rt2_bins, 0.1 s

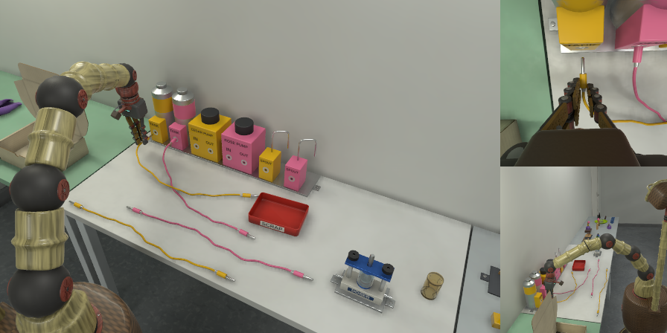R 706 310 70, 9 0 -100, 2 -100 0, 12. Base. Camera -202 -669 954, 68 38 -63, 48 -88 0

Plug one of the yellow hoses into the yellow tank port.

0 131 128 128 128 128 128 254 128 128 128
